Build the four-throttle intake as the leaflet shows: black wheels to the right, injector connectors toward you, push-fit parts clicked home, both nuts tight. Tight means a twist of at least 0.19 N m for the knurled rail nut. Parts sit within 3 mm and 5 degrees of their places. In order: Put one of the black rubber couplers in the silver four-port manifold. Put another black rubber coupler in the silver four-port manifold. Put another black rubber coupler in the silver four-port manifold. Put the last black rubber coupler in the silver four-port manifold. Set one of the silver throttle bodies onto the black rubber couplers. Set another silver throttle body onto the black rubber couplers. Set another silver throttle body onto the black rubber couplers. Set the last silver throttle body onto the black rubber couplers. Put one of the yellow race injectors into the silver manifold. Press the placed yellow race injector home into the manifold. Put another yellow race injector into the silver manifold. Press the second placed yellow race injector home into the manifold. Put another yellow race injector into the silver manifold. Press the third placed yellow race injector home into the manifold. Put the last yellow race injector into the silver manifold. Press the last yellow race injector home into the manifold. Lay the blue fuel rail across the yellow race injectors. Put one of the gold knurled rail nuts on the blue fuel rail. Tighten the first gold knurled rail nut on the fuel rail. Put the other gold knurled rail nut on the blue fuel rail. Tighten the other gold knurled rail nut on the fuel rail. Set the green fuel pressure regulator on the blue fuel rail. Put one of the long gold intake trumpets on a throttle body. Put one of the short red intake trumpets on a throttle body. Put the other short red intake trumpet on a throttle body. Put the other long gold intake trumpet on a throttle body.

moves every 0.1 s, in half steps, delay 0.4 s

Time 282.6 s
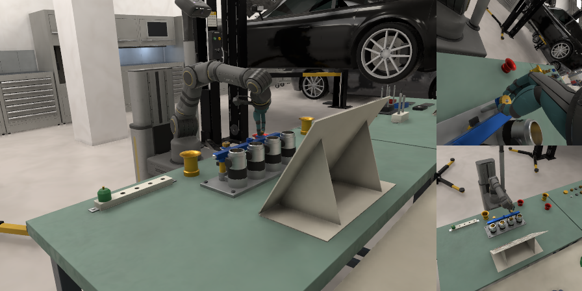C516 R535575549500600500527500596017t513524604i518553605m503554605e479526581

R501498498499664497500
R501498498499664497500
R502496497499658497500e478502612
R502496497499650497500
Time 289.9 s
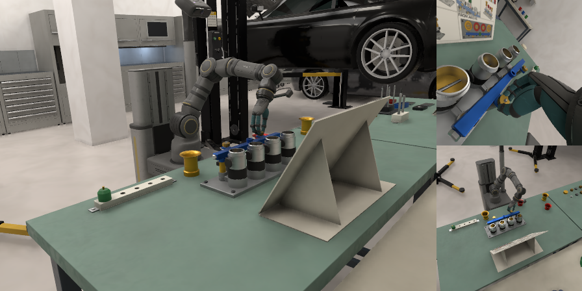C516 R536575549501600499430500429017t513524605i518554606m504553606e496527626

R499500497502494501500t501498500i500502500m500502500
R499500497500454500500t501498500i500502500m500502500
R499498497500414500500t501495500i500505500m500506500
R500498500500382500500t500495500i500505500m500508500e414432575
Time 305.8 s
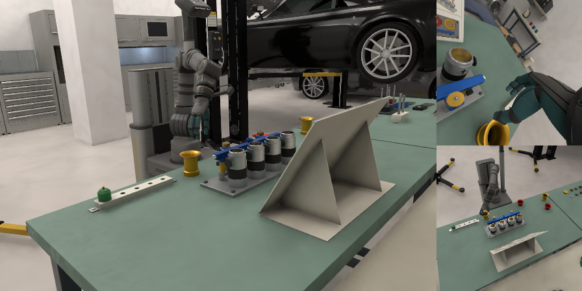C516 R485567515501600500458501409049t513509604i518570605m503570605e468515613

R377530417500508500500e441520423
R377532417499508502500e437528421
R376532418499508502500
R378532419497508501500
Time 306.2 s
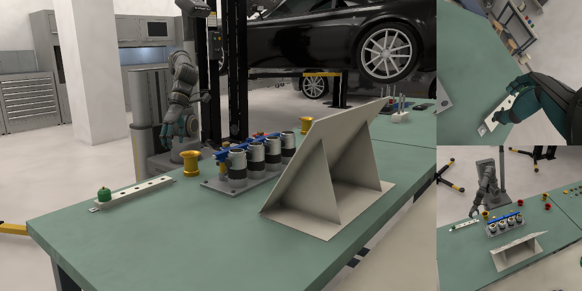C516 R463570500500600501452501412049t513509604i518570605m503570605e461515603

R378532419497508501500
R383534422499508502500
R388536425
R409538437499506502500
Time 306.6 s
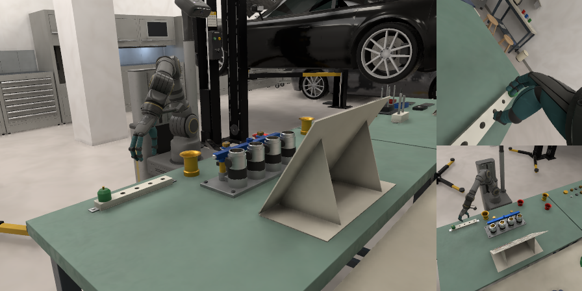C516 R443575487500600501448501414049t513509604i518570605m503570605e452519590

R432542453
R457536470
hold
hold
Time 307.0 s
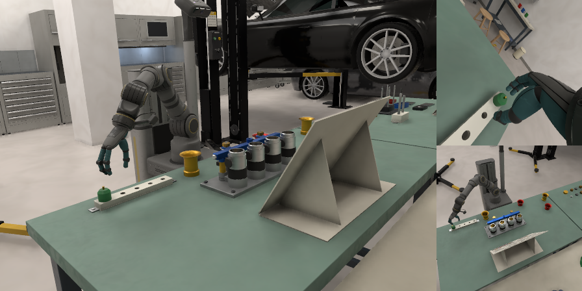C516 R425581475500600501445501416049t513509604i518570605m503570605e443527578

R499502497
hold
hold
hold
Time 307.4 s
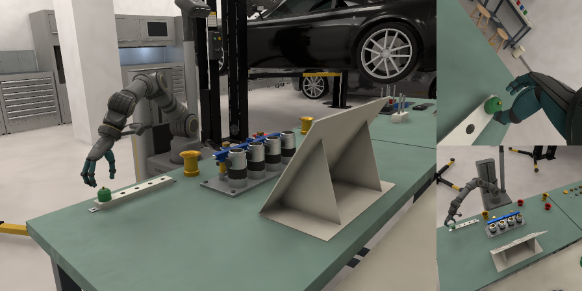C516 R418586470500600500444500417049t513509604i518570605m503570605e440534571

hold
hold
R503498499
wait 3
R503506499
R504516500
R504528500
R502536501
R502542501e490506497
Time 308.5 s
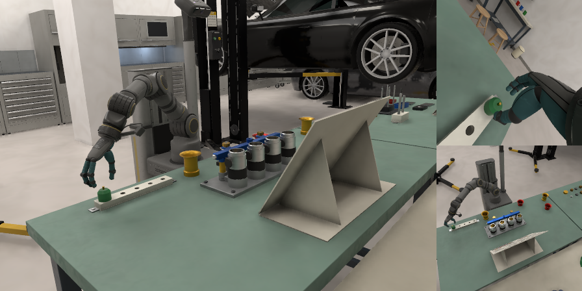C516 R418586470500600500444500417049t513509604i518570605m503570605e440534571

R500542500t500504500i500497500m500497500
R502534501t500506500i500495500m500495500
R500522500t500506500m500495500
R502512501t500505500i500495500m500495500
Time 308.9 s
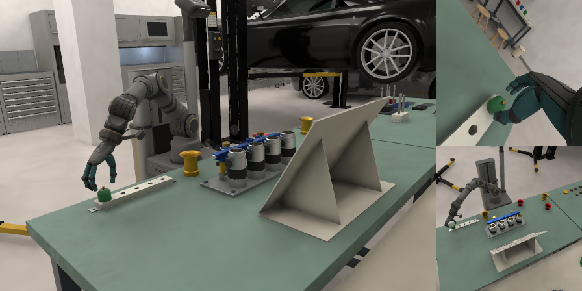C516 R418589470500600500444500417049t513509604i518570605m503570605e440534571

Rt500504500i500495500m500495500
Rt500504500m500495500
R501500498i500496500m500495500
Rt500504500i500496500m500495500
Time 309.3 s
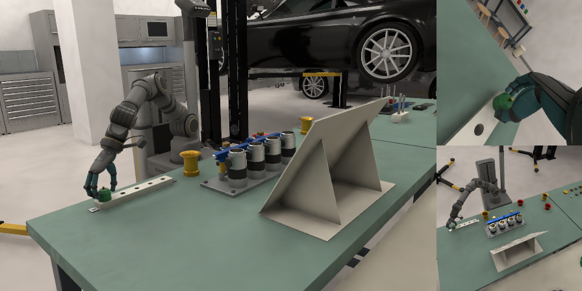C516 R418595470500600500444500417041t513513604i518566605m504566605e438535571

Rt500499500i500499500m500500499
Rt500508499i499497500m500498499
Rt501516496i499492498m500495498
Rt502523494i499488497m500492498
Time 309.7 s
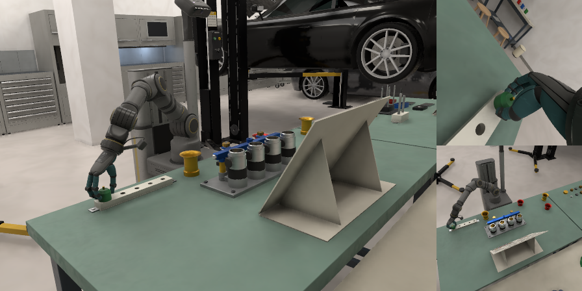C516 R418596470500600500444500417033t513516604i518561605m504561606e438535570

Rt502521494i500488497
R500496500t501514497i500491498
R502480501
R505462503m501493498
R518452513500502500500
R538452527
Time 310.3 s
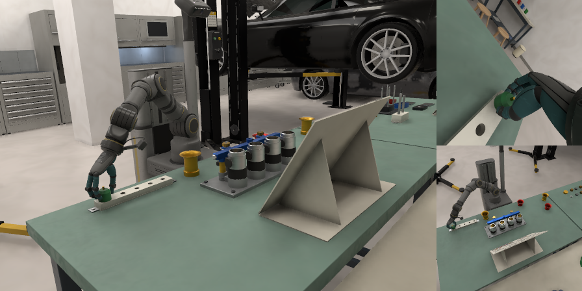C516 R418596470500600500444500417029t513519604i518560605m503560605e438535570

R565456547t501517495i499490497m500493498
R587458565500504500500t501519495i499488497m500492498
R604462580t501521494i499487497
R614464586501506498500
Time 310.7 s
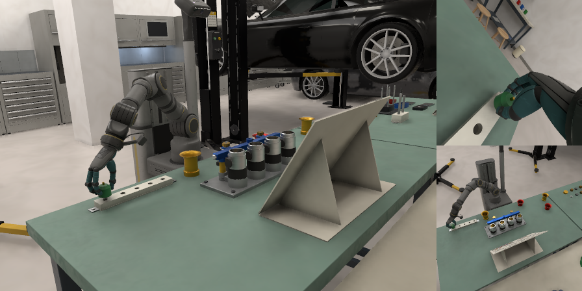C516 R419592471500600500444500417029t513518604i518560605m504560605e439534571

R620464589503506499500t501521494
R620464591503506499500
R620464591503506499500
R620464591500508500500
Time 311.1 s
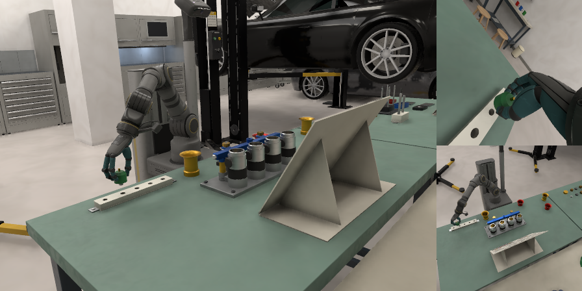C516 R430585479500600499442499418029t513518604i518559605m503560605e446525580

R620464591500508500500
R623464591502508501500
R624464589503508499500
R626464585
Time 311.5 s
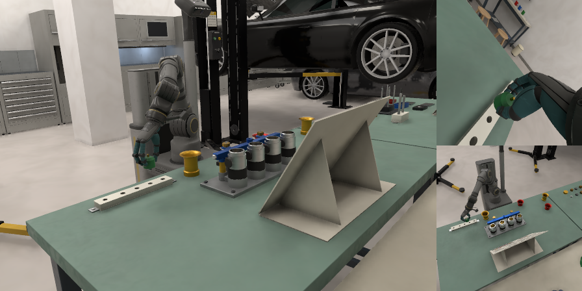C516 R449580493500600500440500420029t513519604i518559605m503560605e456518593

R629464580503506499500
R631464572503506499500
R636464564501508498500
R640464554
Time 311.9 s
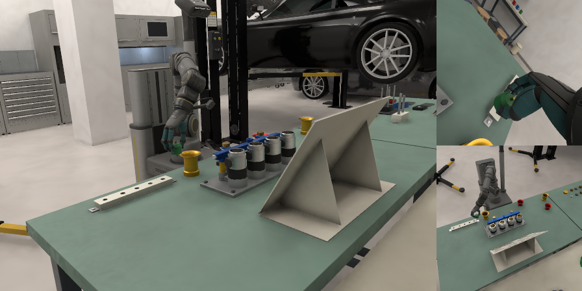C516 R468574507500600499436499423029t513519604i518559605m503560605e463515605

R645464545500506500500e500508428
R646466535500506500500e502518397
R637470527501506498500
R624478522
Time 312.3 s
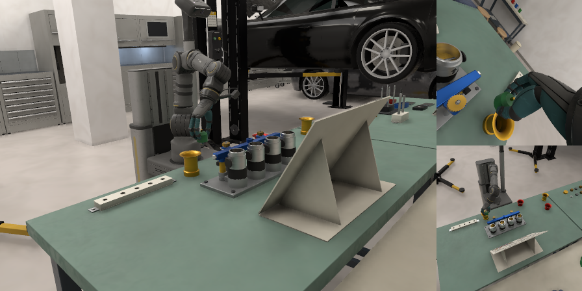C516 R488568519500600500434500425029t513519604i518559605m503560605e466515609

R599496516501504498500
R574510513
R543514506
R521510503
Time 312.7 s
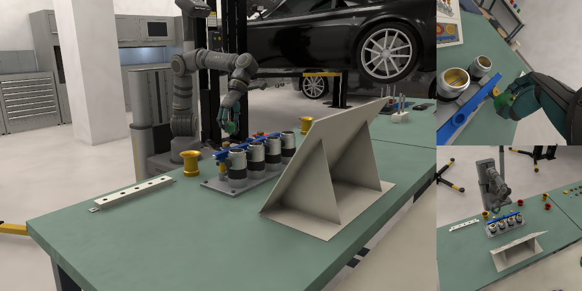C516 R511563526499600500431500427029t513519604i518559605m503560605e466517596

hold
hold
hold
hold
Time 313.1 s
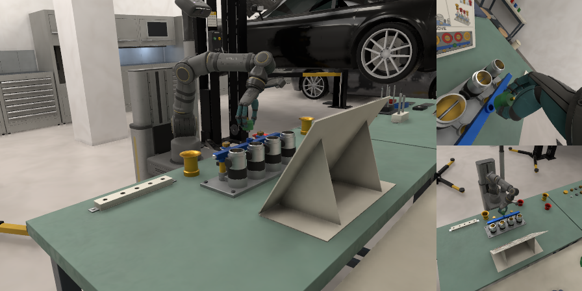C516 R524563528500600500430500428029t513519604i518559605m503560605e471521586

hold
R498500499
R497500498
hold
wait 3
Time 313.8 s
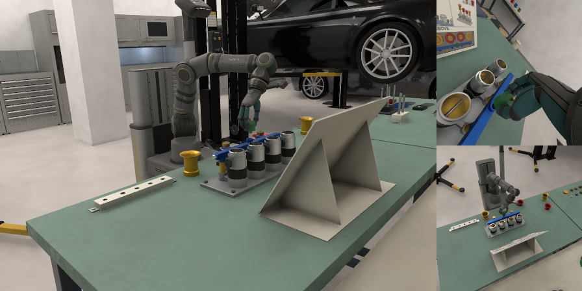C516 R525564528500600500430500428029t513519604i518559605m503560605e472522585

R498502499t502530489i499481493m501488496
R500506500499500502500t503533487i499478492m501487495
R500510500t503535486i499477492m501485495
R500514500501500503500i499477492
R500514500501500503500
R499516497501500503500t504536485
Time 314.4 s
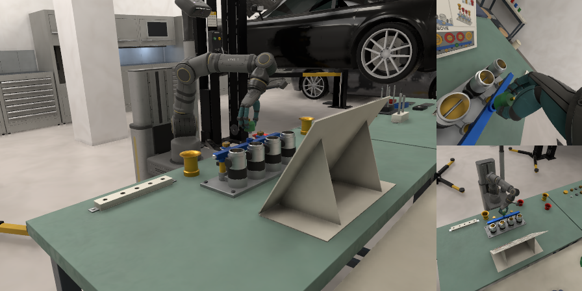C516 R525564528500600500430500428029t513519604i518559605m503560605e472522585

R499514497
R501514498
R500514500
R500514500
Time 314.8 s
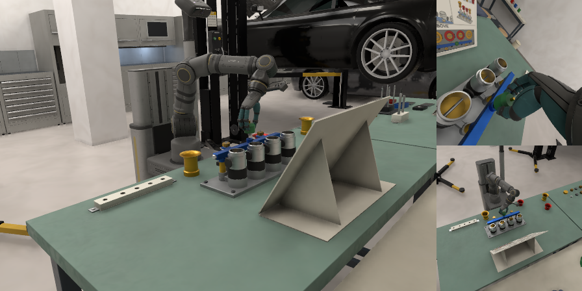C516 R525566528499600500430499428028t512518604i519558605m504559605e472522585

R500514500
R500512500
R500514500
R501514498
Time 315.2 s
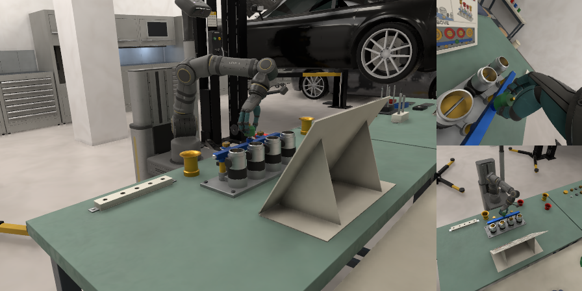C516 R525568528498600500430499428028t512518604i519558605m504560606e472522584

R501514498
R501516498
R501520498t506536485m500486495
R501524498
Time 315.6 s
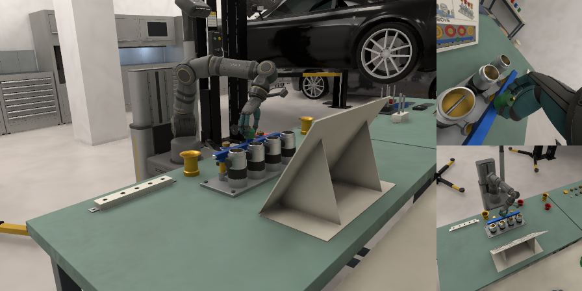C516 R525571528498600500430499428028t512519604i519558605m504560606e472522584

R501526498
R502500497500500500500
R501500498
hold
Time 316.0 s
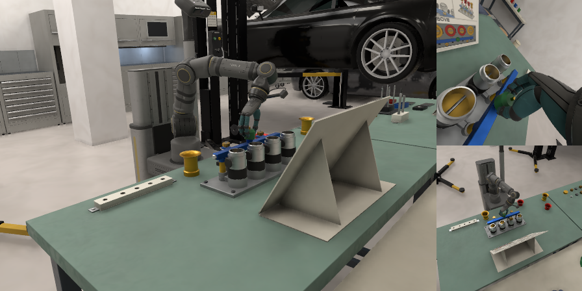C516 R525571528498600500430499428028t512519604i519558605m504560605e472522584

hold
R501502498
hold
R501502498502500501500
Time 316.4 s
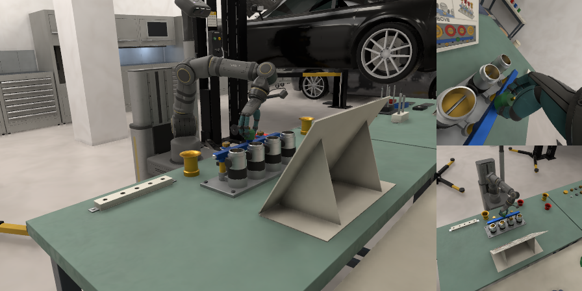C516 R525571528498600499430498428028t512519604i519558605m503560605e472522584

R501500498
R501494498
hold
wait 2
R500496500t504533487i498480493m501487495
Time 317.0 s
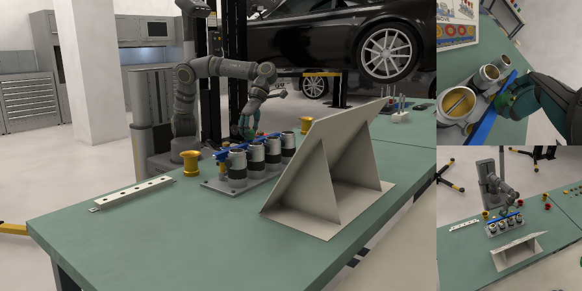C516 R525571528498600500430498428028t512519604i519558605m503560605e472522585

R500500500t502516496i499491497m500494498
Rt500499500i501500500m499500500
R500498500t500499500i500501500m500501500
Rt500498500i500501500m500502500
R501496498t500498500i500502500m501502500
R500486500t500497500i500503500m500504500
R500472500t501492500i499510500m500508500
R498456499i499508500m500507499
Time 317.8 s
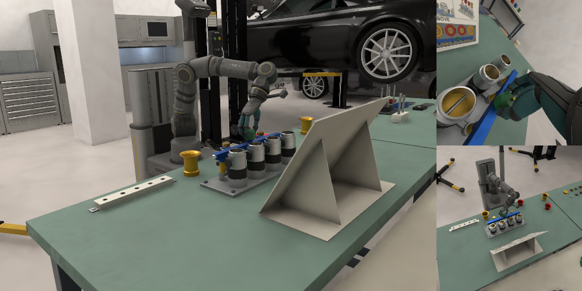C516 R525571528498600500430498428031t512517605i519560605m503561606e472522585

R498446499t501495500i499505500m500504499
R498456499t501499500
hold
hold
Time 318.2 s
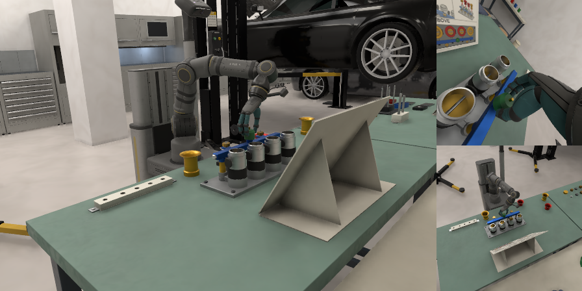C516 R525569528498600500430499428039t512513605i519564605m503566606e472522585

hold
hold
hold
R488488497500484500500t500495500i500506500m500505500
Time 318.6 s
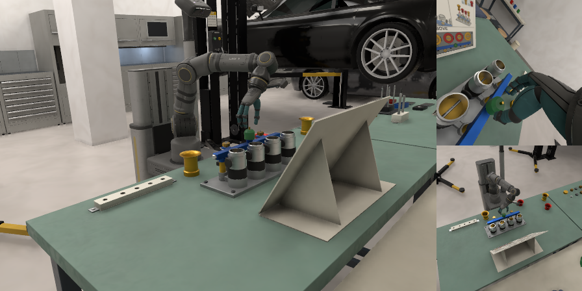C516 R525562528498600500430499428048t513509605i518569605m503570605e473522585

R473478498500468500500t500489500i500511500m500511500
R454474499500448500500t500484500i500516500m500516500
R442482501500432500500t500484498i500513499m500516500
R436492502502424501500i500510498
R434498501500420500500
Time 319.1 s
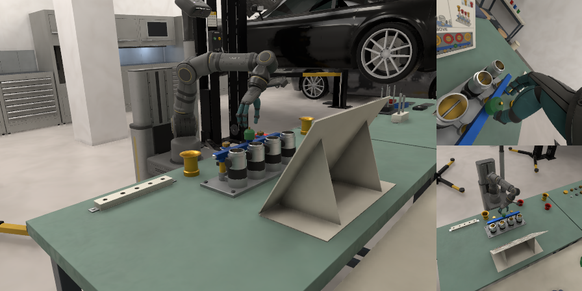C516 R525562528498600500431499427049t513509605i518570605m503570605e472521586

R438500499498420499500
R440498495497418498500t501499500
R442500496497418498500t500499500
R444504497498418499500
